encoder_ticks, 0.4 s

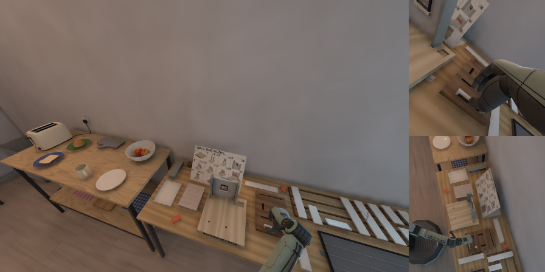R joints 19 12 91 23 -70 -40, 641 -101 100, 7 -2 -100, 95 32 6, 26, tips 20 34 149, 31 78 150, 8 79 150, -14 48 80. Torso joints 757. Base. Head 31 33. Camera 107 45 957, 72 43 -55, 51 -86 0
2268,2183,3088,2312,1252,1593,26,20,34,149,31,78,150,8,79,150,-14,48,80,757,0,0,2048,2400,2425

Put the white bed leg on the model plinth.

2284,2210,3051,2295,1241,1642,26,20,34,149,31,78,150,8,79,150,-14,48,80,757,0,0,2048,2400,2426
